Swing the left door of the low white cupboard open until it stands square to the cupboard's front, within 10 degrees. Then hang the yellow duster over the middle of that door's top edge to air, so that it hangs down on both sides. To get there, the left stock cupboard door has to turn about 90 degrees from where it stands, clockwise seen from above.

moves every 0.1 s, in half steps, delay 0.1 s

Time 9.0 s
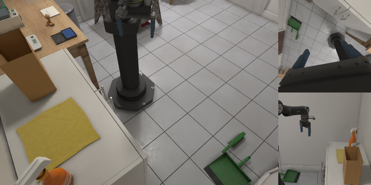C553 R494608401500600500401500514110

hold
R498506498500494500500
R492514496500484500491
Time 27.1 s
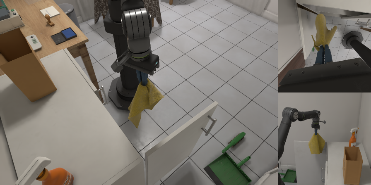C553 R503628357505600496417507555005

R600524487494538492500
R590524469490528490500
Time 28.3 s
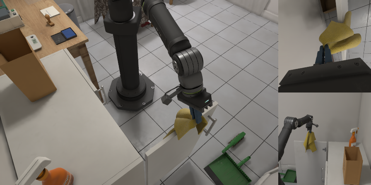C553 R549648327526590466446543572005

R522564466488500492500
R514564478490498494500
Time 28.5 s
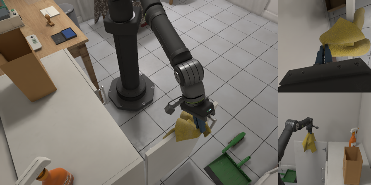C553 R553655321530587461448549570005

R506564488
R502562496496500498500
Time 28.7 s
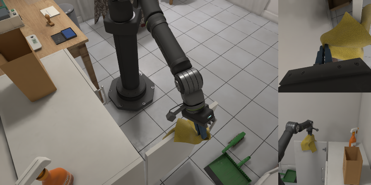C553 R555662319532585458449553568005

R498550500
R498530502
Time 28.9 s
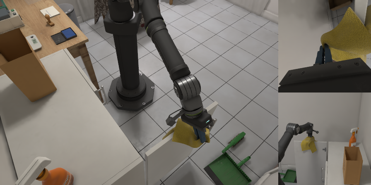C553 R555669318532584457449554567005

R498516502
R498506500
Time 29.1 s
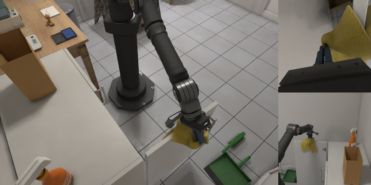C553 R555672319533584457449554567005

hold
hold
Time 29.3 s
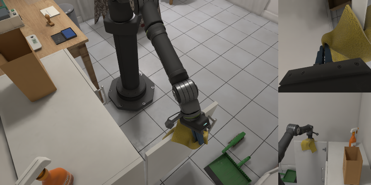C553 R555673319533584457449554567005

hold
hold
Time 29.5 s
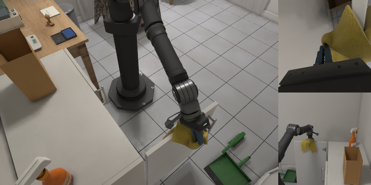C553 R555673319533584457449554567005

hold
hold
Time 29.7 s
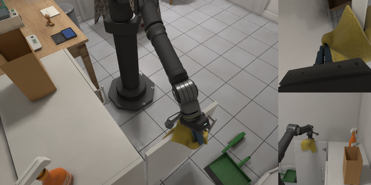C553 R555673319532584457449554567005

hold
hold
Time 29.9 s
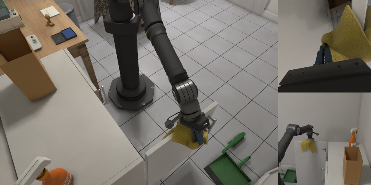C553 R555673319532584457449554567005

hold
hold
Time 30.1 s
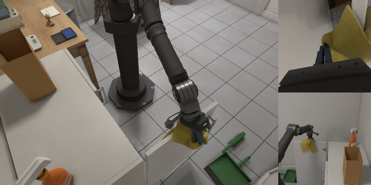C553 R555673319532584457449554567005

hold
hold
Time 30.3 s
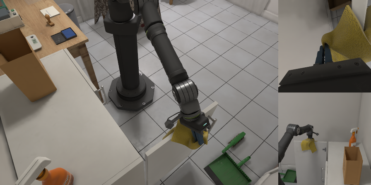C553 R555673319532584457449554567005

R500500500500500500531
hold
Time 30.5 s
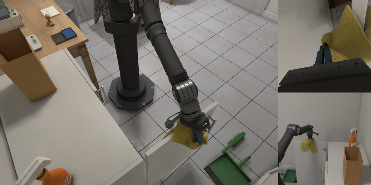C553 R555673319532584457449554567005

hold
hold
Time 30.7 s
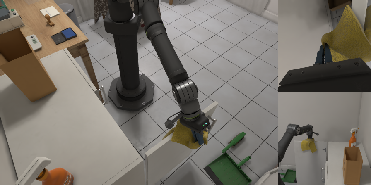C553 R555673319532584457449554567005

hold
hold
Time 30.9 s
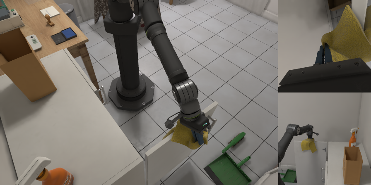C553 R555673319532584457449554567005

hold
hold
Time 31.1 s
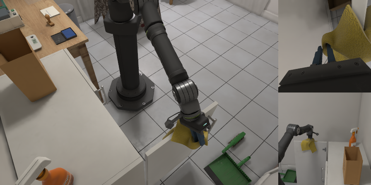C553 R555673319532584457449554567028

R500494500
R500482500
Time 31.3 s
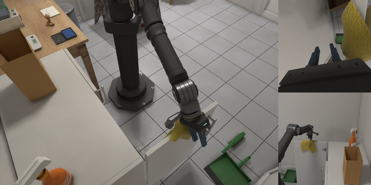C553 R555673319532584457449554567036

R500462502500500500504
R498438504
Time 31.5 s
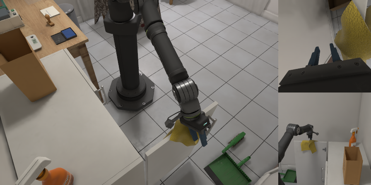C553 R555671319533584457449554567036

R494418508500500500513
R486410516
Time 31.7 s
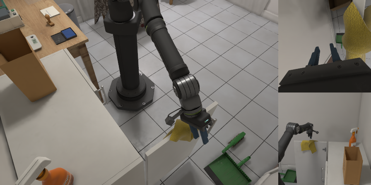C553 R554665319533584457449554567036

R482408524500500500512
R478410530
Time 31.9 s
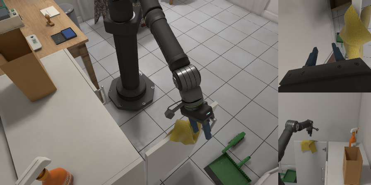C553 R553655321533584457449554567049

R474412534500500500510
R474420534
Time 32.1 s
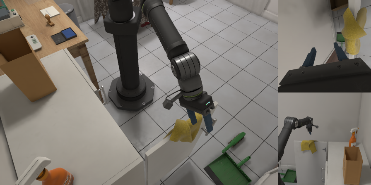C553 R551645324533584456450555567061

R480436528502500500504
R486454520
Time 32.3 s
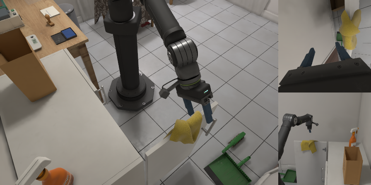C553 R548636328533584456450555567071

R492474512
hold
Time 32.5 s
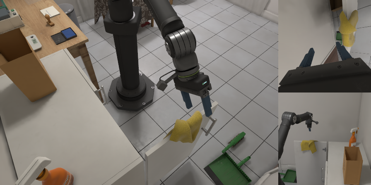C553 R546631330533584457450554567075

hold
hold
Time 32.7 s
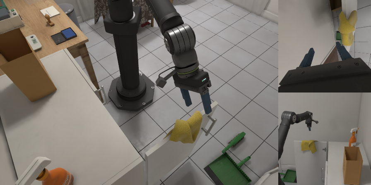C553 R546629331533584457450554567075

R500500500
hold
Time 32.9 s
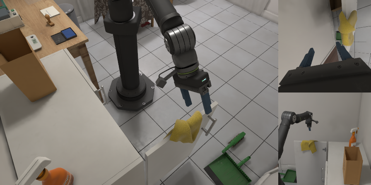C553 R546629331533584457450554567075

hold
hold
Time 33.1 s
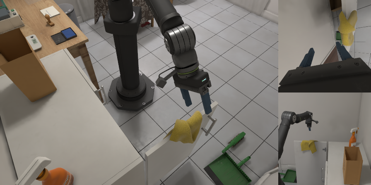C553 R546629331533584457450554567075

hold
hold
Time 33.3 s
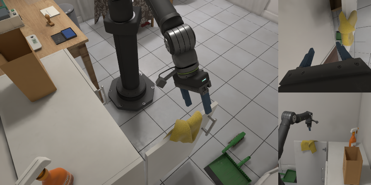C553 R546629331533584457450554567075

hold
hold
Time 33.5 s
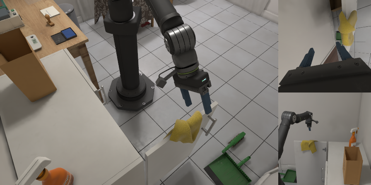C553 R546629331533584457450554567075

hold
hold
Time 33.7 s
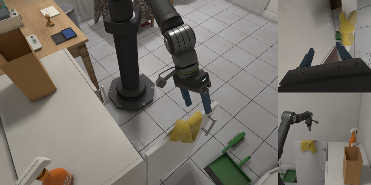C553 R546629331533584457450554567075

hold
